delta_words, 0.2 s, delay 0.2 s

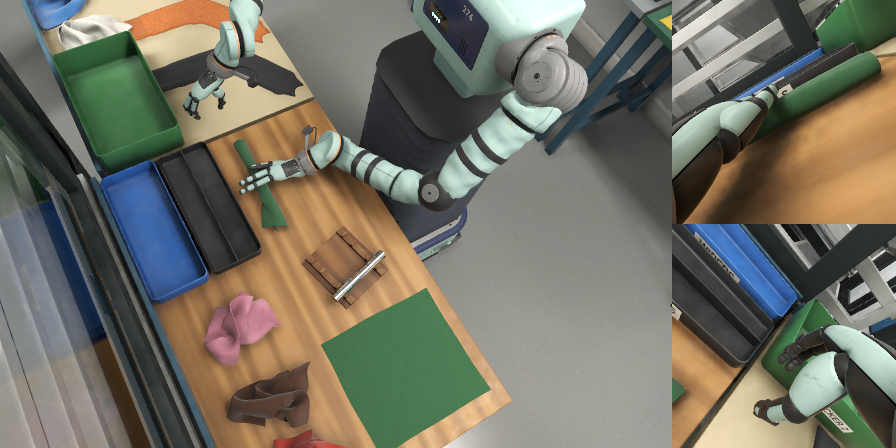R -218 1031 743, 0 100 1, -87 0 -49, 46, tips 13 10 104, 17 69 105, 4 69 105. L -85 1165 629, -54 84 2, 71 44 56, 25, tips 47 -87 63, 22 -121 81, 3 -128 87. Base. Camera 1938, 8 91 40, 100 -8 0

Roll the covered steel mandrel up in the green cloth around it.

R near 1t500500500i500500500m500500500 L right 1 up 4 tipaway 1 close 3t499500500i500501501m500503503 B500500500
